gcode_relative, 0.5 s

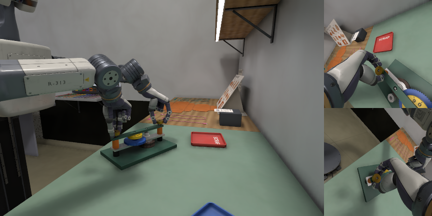R 510 -74 924, 0 0 -100, -17 99 0, 28, tips 16 25 125, 24 68 125, 6 70 125, -10 41 57, -22 41 52. L 630 87 924, 0 0 -100, -82 -57 0, 28, tips 16 -24 124, 24 -66 125, 6 -68 125, -10 -41 57, -22 -41 51. Base. Camera 781 -603 1121, -20 96 -20, 98 20 0

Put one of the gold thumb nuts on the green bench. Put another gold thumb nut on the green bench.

T1 G91 G1 X-0.6 Y2.1 Z0.0 A0.0 B0.0 C-45.4 S38.3
T1 M100 (thumb) 0.0 -3.6 0.2
T1 M100 (index) 0.0 4.2 1.0
T1 M100 (middle) 0.0 1.7 0.1
T1 M100 (ring) 0.2 -0.3 7.7
T1 M100 (little) 0.5 -1.6 5.8
T2 G91 G1 X-1.2 Y0.3 Z0.0 A0.1 B0.5 C-45.7 S38.3
T2 M100 (thumb) 0.5 3.0 0.1
T2 M100 (index) -0.9 -4.1 0.0
T2 M100 (middle) 0.0 -2.5 -0.2
T2 M100 (ring) 0.3 0.0 7.8
T2 M100 (little) 0.4 1.9 7.2
